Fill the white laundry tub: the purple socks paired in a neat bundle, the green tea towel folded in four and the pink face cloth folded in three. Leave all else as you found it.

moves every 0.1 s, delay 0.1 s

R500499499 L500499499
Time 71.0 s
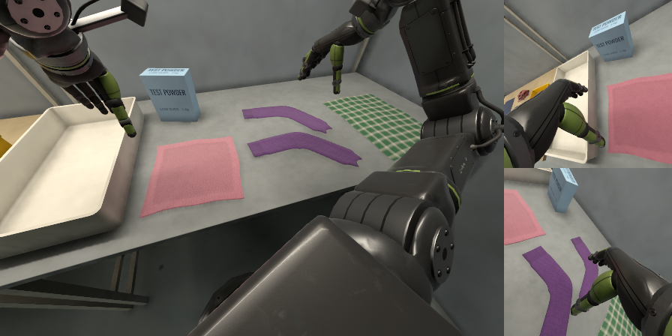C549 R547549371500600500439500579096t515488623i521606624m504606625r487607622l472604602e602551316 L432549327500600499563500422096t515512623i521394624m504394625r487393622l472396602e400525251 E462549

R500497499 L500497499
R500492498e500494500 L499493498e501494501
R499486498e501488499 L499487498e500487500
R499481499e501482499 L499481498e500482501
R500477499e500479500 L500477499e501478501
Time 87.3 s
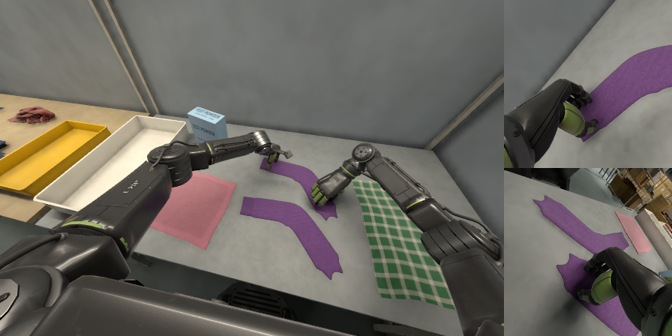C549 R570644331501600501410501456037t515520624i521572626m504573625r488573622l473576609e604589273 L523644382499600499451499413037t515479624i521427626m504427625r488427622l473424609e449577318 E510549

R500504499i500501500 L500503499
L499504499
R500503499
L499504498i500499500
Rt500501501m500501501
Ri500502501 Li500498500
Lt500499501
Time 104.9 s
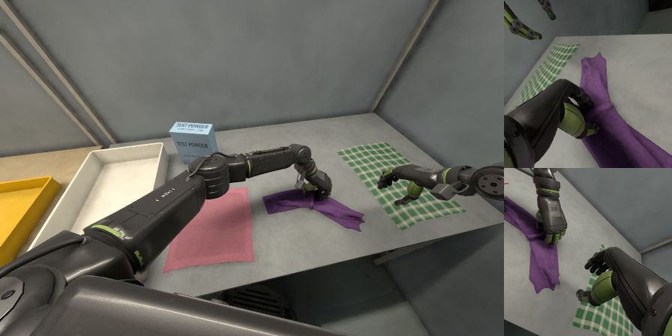C549 R607610320500600500473500596047t515516624i521578626m504577625r487578622l472580609e632564223 L562644337499600500403499524032t515485624i521437625m504438625r487448621l472442609e474580312 E510549

Li500505500m500504500r500504500l501505500
Li500506500m500504500l500505500
Li500506500m500504500l500505500
Li500506500m500504501
Li500506500m500504501
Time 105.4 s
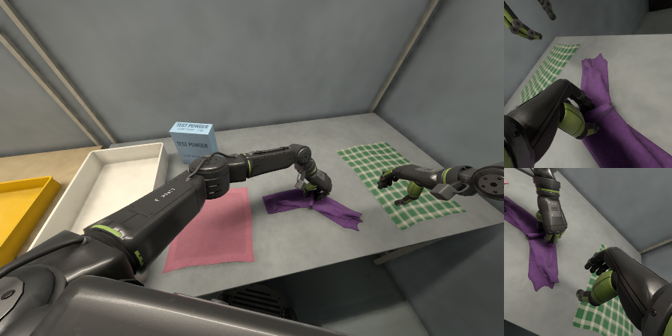C549 R607610320500600500473500596047t515516624i521578626m504577625r487578622l472580609e632564223 L562644337499600500403499524026t515485624i521445626m504444625r487453622l472450609e474580312 E510549

Li500506499m500504500
Li500506498m500505500
L496504499m500505500
Lm500504500
Lt501479497i499504498m500501499
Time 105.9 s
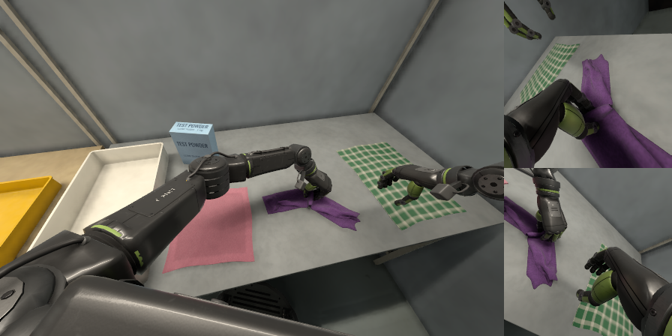C549 R607610320500600500473500596047t515516624i521578626m504577625r487578622l472580609e632564223 L561644337499600501403499524017t515485624i521453624m504452625r487453622l472451609e474580312 E510549

Lt503462490i498513494m500504497
Lt505449479i498520489m501508494
L499499499t506456479i497521488m501510494
L499498499m502510495
L498498499t506456478i497522487m502511495
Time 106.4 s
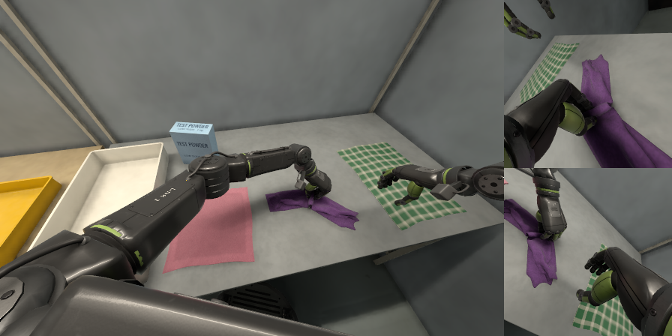C549 R607610320500600500473500596047t515516624i521578626m504577625r487578622l472580609e632564223 L561644337498600501403498524002t515472623i521454624m504454623r487453622l472451609e474580312 E510549

hold
L498498499t506455477
hold
hold
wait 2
L497491499
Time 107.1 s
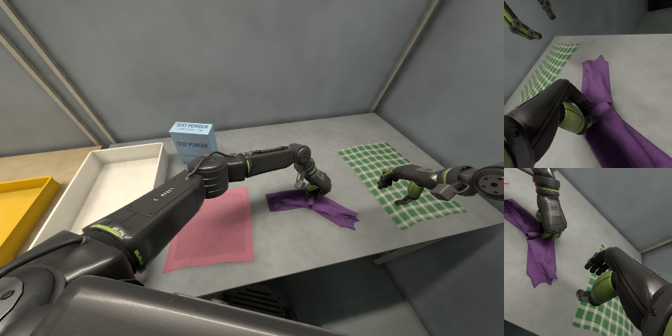C549 R607610320500600500473500596047t515516624i521578626m504577625r487578622l472580609e632564223 L561644337499600500403499524002t515471624i521453624m505454624r487453622l472451609e473580312 E510549

L494481499
L491469500
L489459500
L488452500e484475512
L487450500e484472511
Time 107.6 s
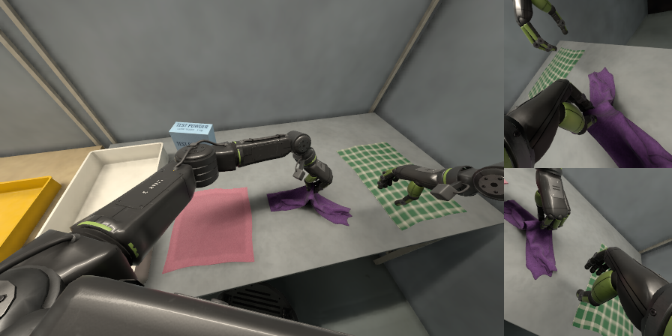C549 R607610320500600500473500596047t515516624i521578626m504577625r487578622l472580609e632564223 L557629337499600501403499524002t515471624i521453624m505454624r487453622l472451609e467574316 E510549

L486449500
L485449500
L482451500
L478452501
L473455502e479476504
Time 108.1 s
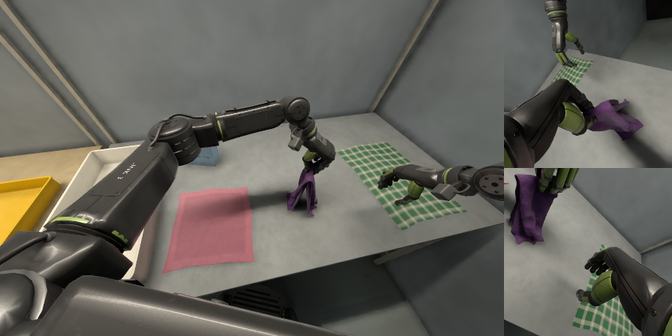C549 R607610320500600500473500596047t515516624i521578626m504577625r487578622l472580609e632564223 L549602338499600501403499524002t515471624i521453624m505454624r487453622l472451609e457560321 E510549

L469459502
L463463502
L459468503
L456473504
L454477504e467490496
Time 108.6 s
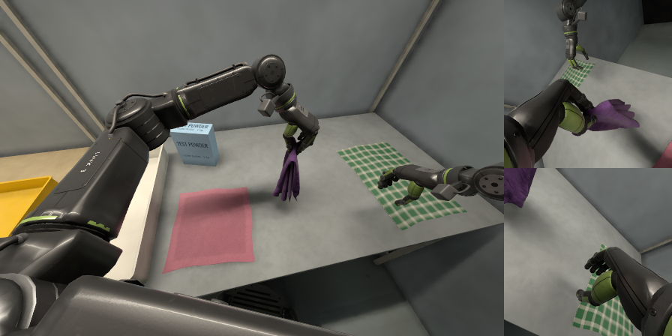C549 R607610320500600500473500596047t515516624i521578626m504577625r487578622l472580609e633564223 L530582340499600501403499524002t515471624i521453624m505454624r487453622l472451609e441550323 E510549

L454481504e466491494
L457484503
L467488502
L478494501500500501500
L490496500
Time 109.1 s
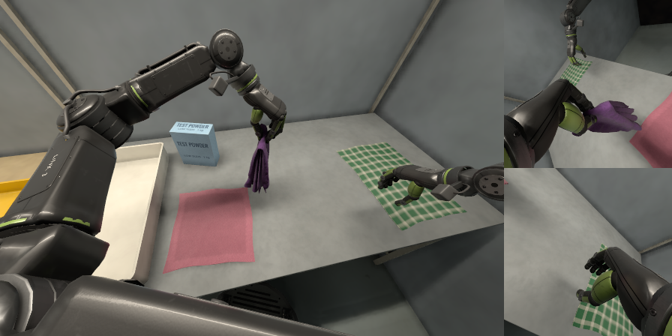C549 R607610320500600500473500596047t515516624i521578626m504577625r487578622l472580609e633564223 L510574342499600500403499524002t515471624i521453624m505454624r487453622l472451609e424547319 E510549

hold
L499499500
hold
L498499499
hold
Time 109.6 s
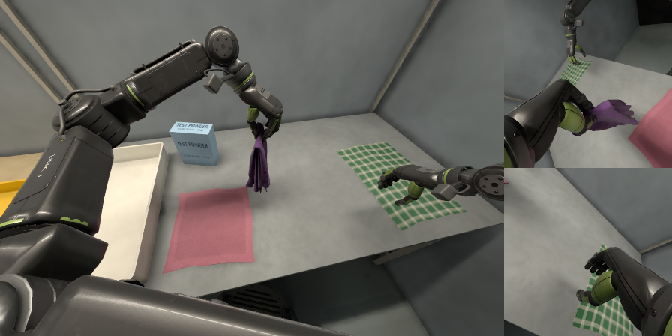C549 R607610320500600500473500596047t515516624i521578626m504577625r487578622l472580609e633564223 L508573342499600500403499524002t515471624i521453624m505454624r487453622l472451609e422547319 E510549

L498500499
L498500499
hold
hold
hold
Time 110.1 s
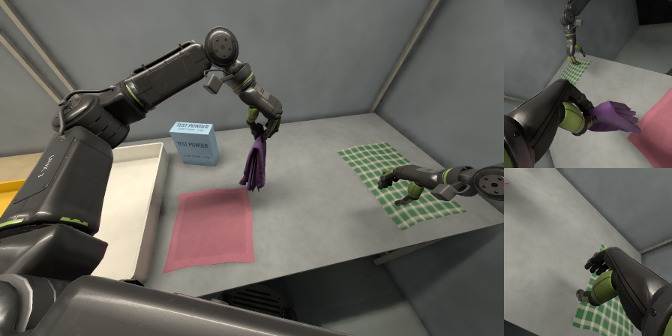C549 R607610320500600500473500596047t515516624i521578626m504577625r487578622l472580609e633564223 L508574342499600500403499524002t515471624i521453624m505454624r487453622l472451609e422547319 E510549

hold
hold
hold
hold
hold
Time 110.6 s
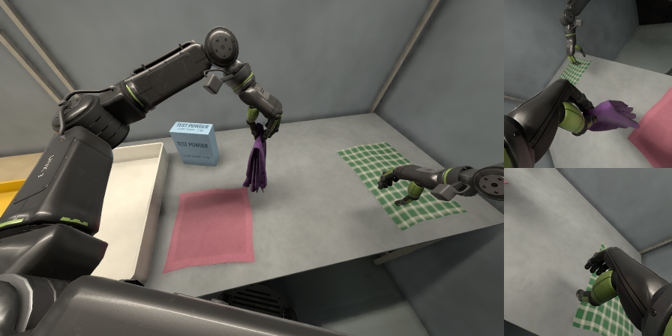C549 R607610320500600500473500596047t515516624i521578626m504577625r487578622l472580609e633564223 L508574342499600500403499524002t515471624i521453624m505454624r487453622l472451609e422547319 E510549

hold
hold
hold
hold
hold
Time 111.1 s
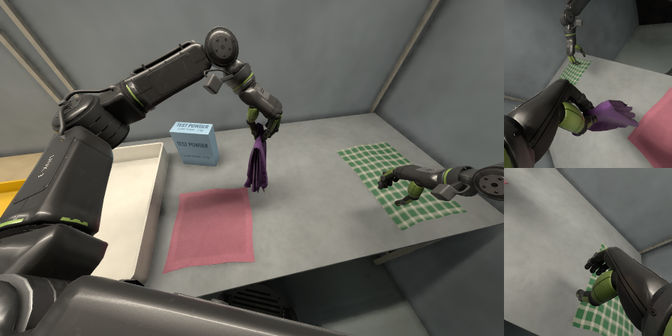C549 R607610320500600500473500596047t515516624i521578626m504577625r487578622l472580609e633564223 L508574342499600500403499524002t515471624i521453624m505454624r487453622l472451609e422547319 E510549

hold
hold
hold
hold
hold
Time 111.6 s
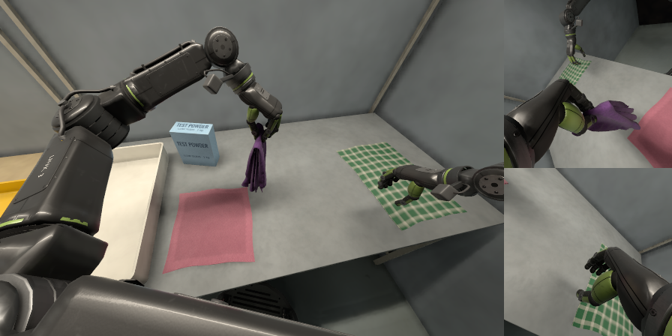C549 R607610320500600500473500596047t515516624i521578626m504577625r487578622l472580609e633564223 L508574342499600500403499524002t515471624i521453624m505454624r487453622l472451609e422547319 E510549

hold
hold
L489499500501499500500
L478499501501498500500
L465499503502497500500
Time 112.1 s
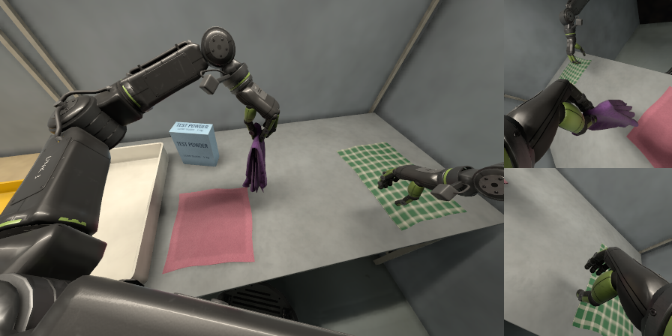C549 R607610320500600500473500596047t515516624i521578626m504577625r487578622l472580609e632564223 L505574343499600501403498523002t515471624i521453624m505454624r487453622l472451609e420547318 E510549

L455499504503496500500e465501484
L448499505503495500500e460501479
L446499506503494500500e462502477
L446499506503494500500e464503475
L446500506503495500500e468503475
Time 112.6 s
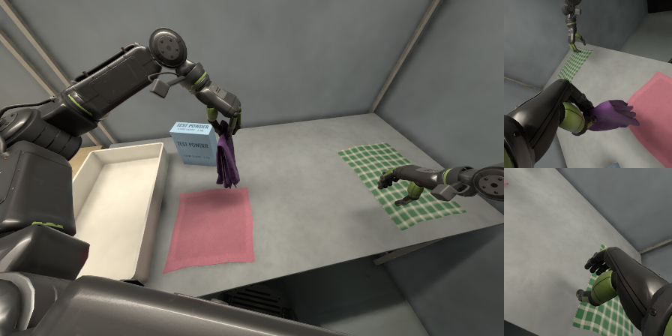C549 R607610320500600500473500596047t515516624i521578626m504577625r487578622l472580609e633563223 L480574346499600506401498513002t515471624i521453624m505454624r487453622l472451609e402548309 E510549

L446499506503495500500
L445499506503495500500
L445499506503494501500
L445500506503494501500
L446499506503495500500
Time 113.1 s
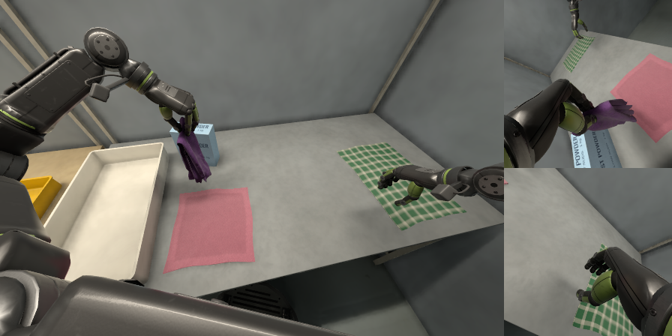C549 R607610320500600500473500596047t515516624i521578626m504577625r487578622l472580609e633564223 L450574350498599512400498503002t515471624i521453624m505454624r487453622l472451609e386550294 E510549

L446499506503495500500
L446499506503494501500m501512493
L447499506503494501500
L447499505503494500500t506455477
L446500506503494500500
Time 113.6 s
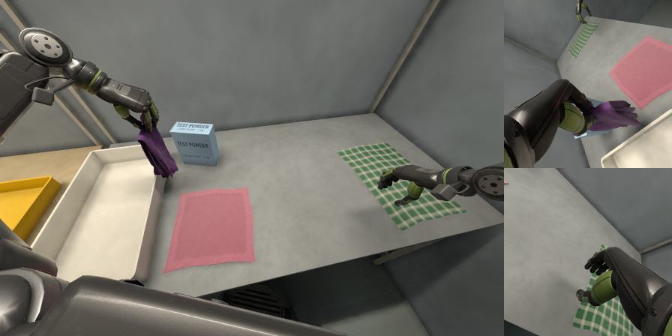C549 R607610320500600500473500596047t515516624i521578626m504577625r487578622l472580609e633564223 L420574354497598517400498493002t515471624i521453624m504454624r487453622l472451609e378551282 E510549

Re500501501 L446499506503495500500e495496489
L447500506503495501500
L448503506504494501500
L452510505504495501500
L467527503505497501500
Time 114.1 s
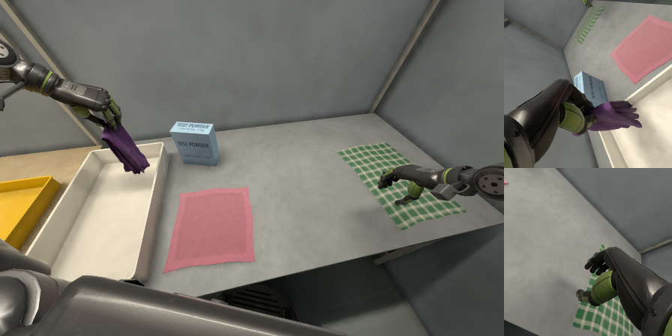C549 R607610320500600500473500596047t515516624i521578626m504577625r487578622l472580609e633564223 L391576358495597523402499482002t515471624i521453624m504454625r487453622l472451609e375550276 E510549

L483543501506498501500
L491549498505499501500
L491546496504499501500
L484538495503500501500
L477531494
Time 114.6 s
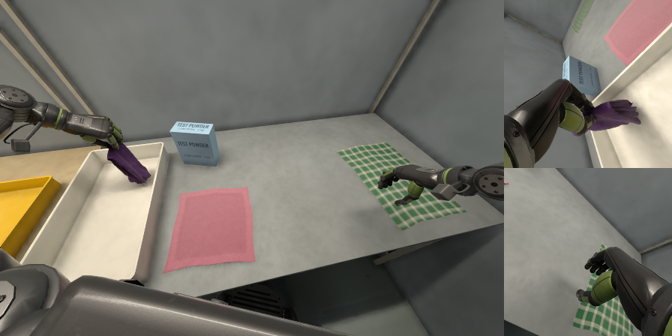C549 R607610320500600500473500596047t515516624i521578626m504577625r487578622l472580609e633564223 L381599358493595531402499480002t515471624i521453624m504454625r487453622l472451609e372553269 E510549

L473528494
L473527494
L473527493
L475527494
L486525497498499500500
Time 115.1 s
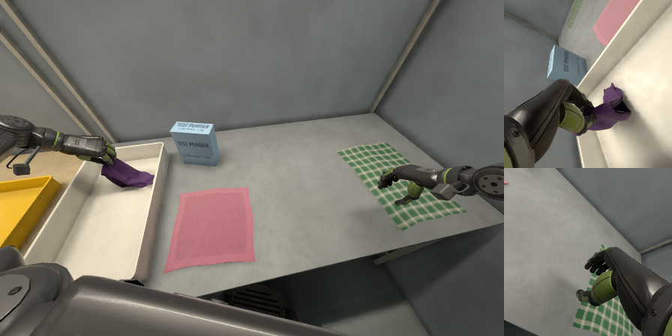C549 R607610320500600500473500596047t515516624i521578626m504577625r487578622l472580609e634564223 L366615355493595532402500480002t515471624i521453624m504454625r487453622l472451609e373556271 E510549

L500524500495499499500
L517521503492500499500e508506516
L529519506491500499500
L532520507492500499500
L529524506492500498500
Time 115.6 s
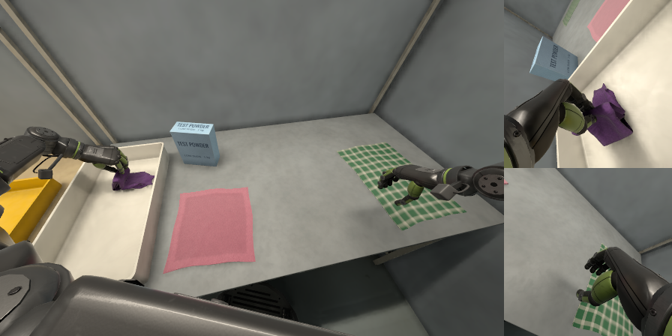C549 R607610320500600500473500596047t515516624i521578626m504577625r487578622l472580609e633564223 L372628357495598520402499480002t515471624i521453624m504454625r487453622l472451609e377561279 E510549

L522521504494500499500
L515516503496500499500
L507508501
hold
hold
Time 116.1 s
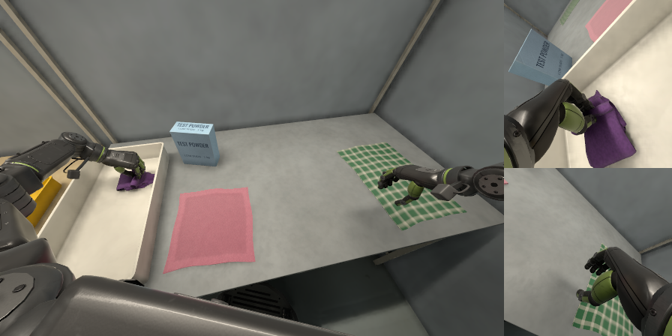C549 R607610320500600500473500596047t515516624i521578626m504577625r487578622l472580609e633564223 L381637358497599512402500480002t515470624i521453624m504454625r487453622l472451609e382566286 E510549

hold
L501499499
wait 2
Lt506455477
Lt505463484i498515492m501505496r500495501l498495501
Lt502486496i500491501m500487501r499482502l497483502
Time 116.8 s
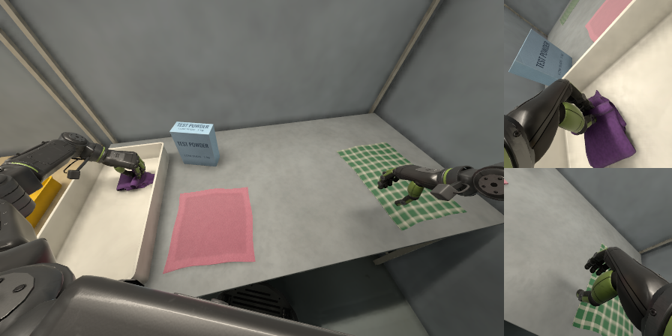C549 R607610320500600500473500596047t515516624i521578626m504577625r487578622l472580609e633564223 L381637358497599512402500480002t515470624i521453624m504453625r487453622l472451609e381566285 E510549

Lt500509500i500476501m500471502r500473501l499476501
Lt500517501i500473500m500476500r500479500l502476499
Lt500522501i499475498m500483498r501490498
Lt500511501i500488500m500492499r501493499l502492498
Lt500503500i500497500m500496500
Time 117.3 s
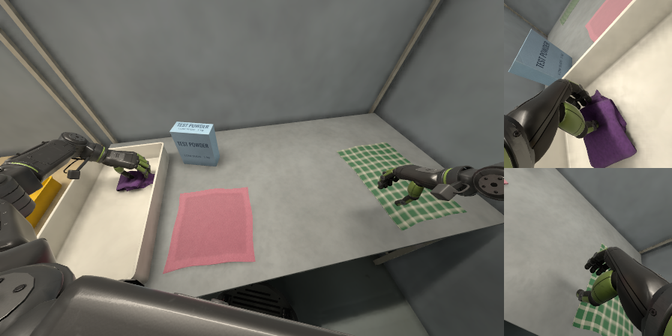C549 R607610320500600500473500596047t515516624i521578626m504577625r487578622l472580609e633564223 L381637358497599512402500480045t515484624i521423625m504425625r487427622l472423610e381566285 E510549

Lt500499500r500496500l500498500
Li500502500
hold
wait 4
L504496500
L508493500
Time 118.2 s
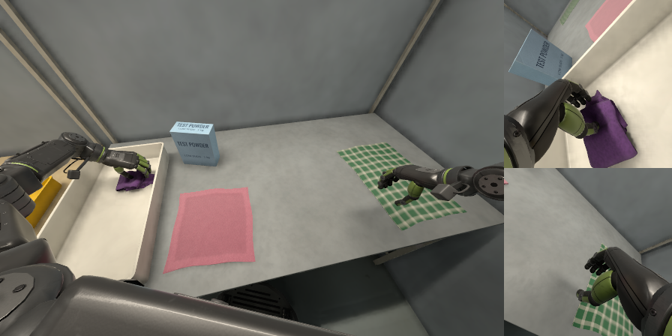C549 R607610320500600500473500596047t515516624i521578626m504577625r487578622l472580609e633564223 L381637358497599512402500480046t515484624i521423625m504422625r487422622l472420609e381566285 E510549

L509490501499500500500
L509488501
L507484501499500500500
L504479500498500500500
L503470500497500499500
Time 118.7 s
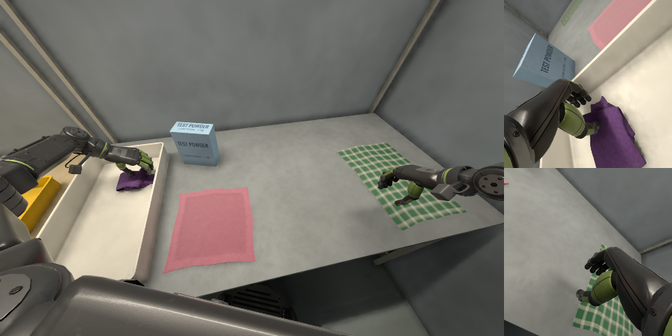C549 R607610320500600500473500596047t515516624i521578626m504577625r487578622l472580609e633564223 L385632359497599511402499480046t515484624i521423625m504422625r487422622l472420609e380563284 E510549

L502462500495500499500
L502458500495500499500
L502460500495500499500
L501469500496500499500e504489507
L501478500497500499500e504492506
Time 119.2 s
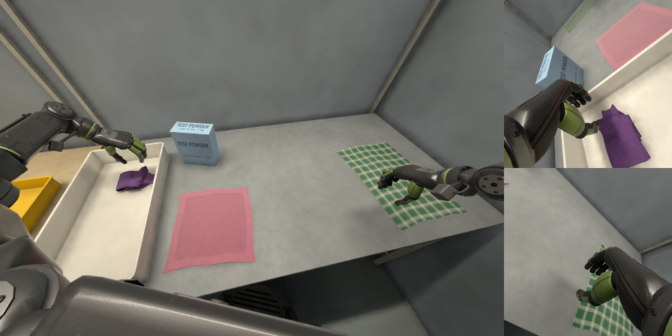C549 R607610320500600500473500596047t515516624i521578626m504577625r487578622l472580609e633564223 L386613360499600503402499480046t515484624i521423625m504422625r487422622l472420609e380558286 E510549

L500488499e502495504
hold
hold
hold
L501498499
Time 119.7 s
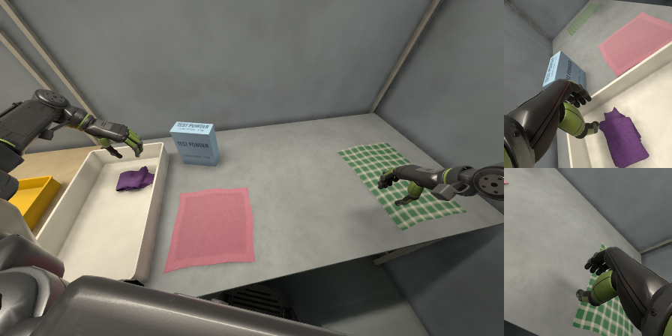C549 R607610320500600500473500596047t515516624i521578626m504577625r487578622l472580609e633564223 L386607360500600500402500480046t515484624i521423625m504422625r487422622l472420609e381555287 E510549

hold
R500499500t500498500i500502500m500502500r500502500l500502500 L503498498500499500500t500502500i500498500m500498500r500498500l500498500
R500500502 L510499496500497500500
R500500505 L521499492500495500500
R501501508 L533498487500492500500
R501502511 L542497484500490500500
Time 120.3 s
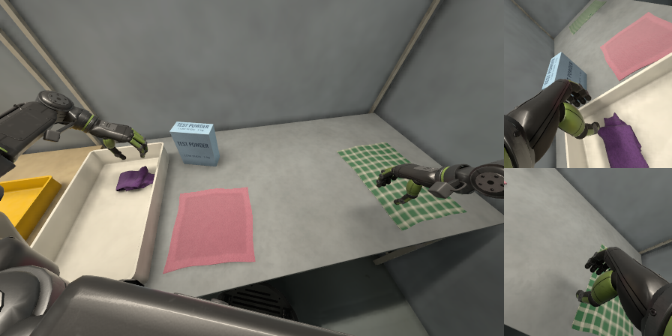C549 R607610322500600500473500596050t515514624i521579626m504579625r487580622l472582609e633565224 L393607357499600499403499474050t515486624i521421625m504421625r487421622l472418609e379555283 E510549

R500502513500499500500 L547497482500488500500
R500502514 L549498481500488500500
R500502515 L550498482500488499500
R500503514 L551498483500487499500
R500503514 L551498484500487499500
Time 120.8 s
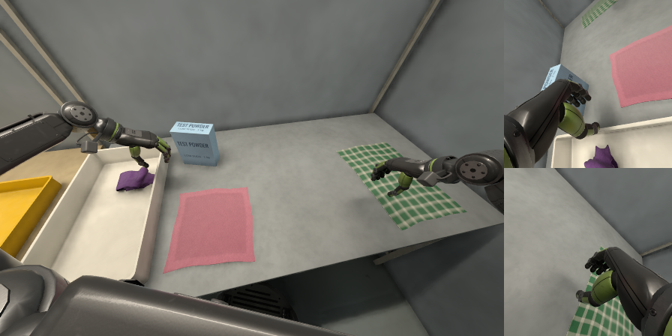C549 R607612330500600500472500596050t515514624i521580626m504579625r487580622l472582609e631572233 L418607349499600499412499453050t515486624i521421625m504421625r487420622l472418609e372553270 E510549

R500502514500499500500 L551499485500488499500
R500501514 L551500488500488499500
R500501514 L552501491500487499500
R500502513 L552502494500487499500e511502527
R500502513 L552503496500487500500
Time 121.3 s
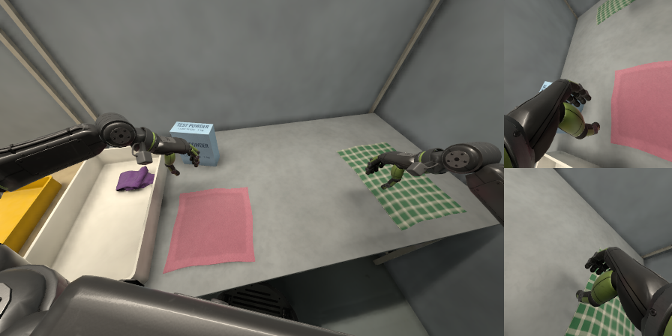C549 R607613338500600500471500596050t515514624i521580626m504579625r487580622l472582609e628576241 L447607343500600499425499434050t515486624i521421625m504421625r487420622l472418609e374554274 E510549

R500502513501499500500 L551502499500487500500
R500502513 L551504500499486499500
R499502513 L551504503500486499500
R499501513 L551505505500487500500
R499501512 L550506507500487500500
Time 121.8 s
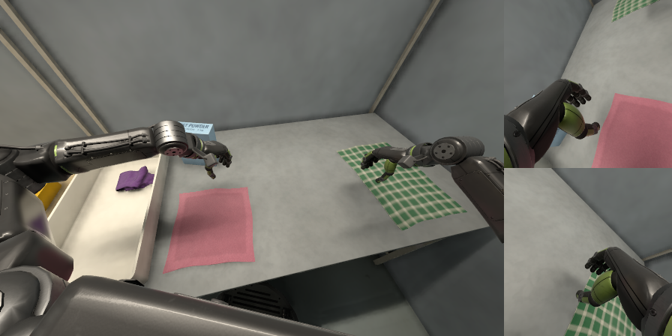C549 R607615346500600500470500595050t515514624i521580626m504579625r487580622l472582609e625579248 L475610344499600499443499418050t515486624i521421625m504421625r487420622l472418609e387558295 E510549

R500502512 L550506507500487499500
R500501512500499500500 L550505506500487499500e553508534
R499501512 L551505506500487500500
R499501512 L550506507500487500500
R499501513 L550506507500488500500
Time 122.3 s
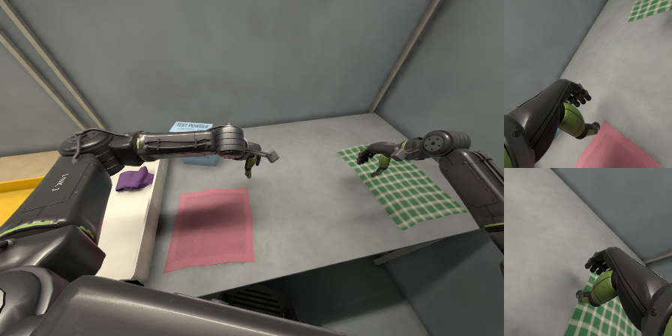C549 R606617353500600500469500595050t515514624i521580626m504579625r487580622l472582609e621580255 L503613348500600499465499406050t515486624i521421625m504421625r487420622l472418609e414564314 E510549

R499501513 L550505507501488500500
R499501512 L550506506501487500500e562503509
R498501512500499499500 L550506506500487500500
R498501512 L548505506500488500500
R498501511 L546505506500489499500
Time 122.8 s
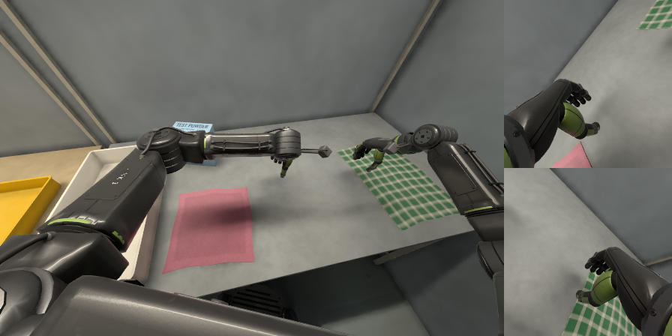C549 R606618360500600500468500595050t515514624i521580626m504579625r487580622l472582609e617580262 L531617352499600498489498401050t515486624i521421625m504421625r487420622l472418609e448567321 E510549

R498501509 L540504505501491499500
R499499507 L528503503501493500500
R498499504 L517501502501495500500
L507500500
R498498500 L500499499
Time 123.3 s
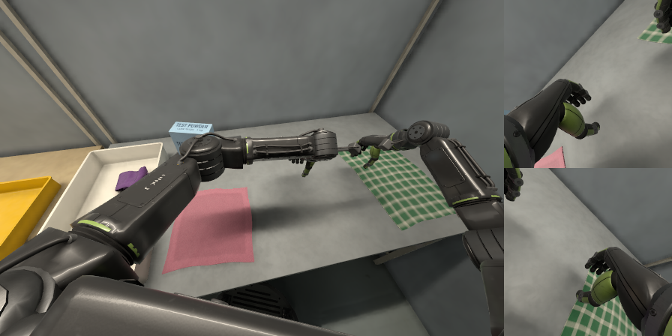C549 R606619364500600500468501595050t515514624i521580626m504579625r487580622l472582609e613580267 L548619354499600499503499400050t515486624i521421625m504421625r487420622l472418609e471568316 E510549

hold
R499498499
hold
hold
L500498500
hold
